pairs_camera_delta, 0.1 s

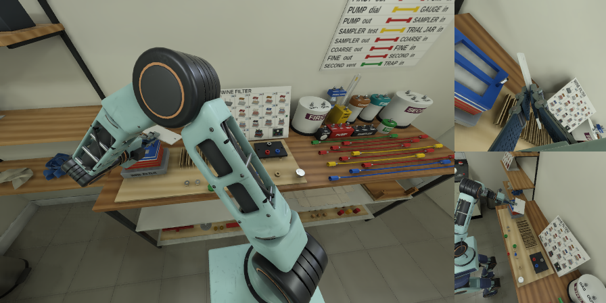R -303 -63 631, 16 -38 91, 37 -83 -41, 4. Base. Camera 639, 0 -69 -73

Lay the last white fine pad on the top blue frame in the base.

position x=-45 y=+14 z=-9 rotation rx=+10.8 ry=-1.0 rz=-12.8 grip=-4 | base forward=+0 left=+0 turn_left=+0.0
